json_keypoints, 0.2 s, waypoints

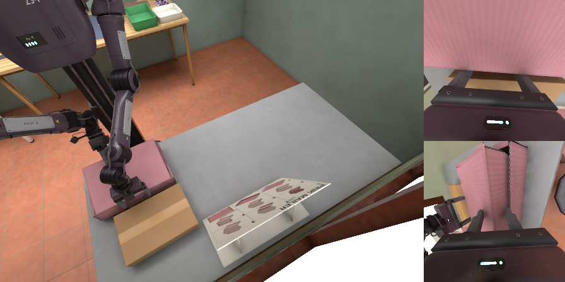R 308 -61 110, 68 -1 -73, -73 1 -68, 49. L 525 -9 65, 11 0 -99, 1 100 0, 99. Base. Camera 929 186 885, -51 23 -83, 47 88 -4
{"right": {"points": [226.3, -59.7, 197.8, 333.1, -61.8, 133.3, 282.7, -61.0, 86.5]}, "left": {"points": [512.2, -8.8, 184.2, 525.6, 50.8, 64.9, 524.9, -68.7, 65.0]}, "base": [0.0, 0.0, 0.000]}

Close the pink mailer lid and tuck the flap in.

{"right": {"points": [227.6, -58.0, 196.2, 335.2, -60.1, 132.9, 285.6, -59.1, 85.6]}, "left": {"points": [510.5, -8.9, 183.7, 524.0, 50.4, 64.3, 522.0, -69.1, 64.5]}, "base": [0.0, 0.1, 0.000]}
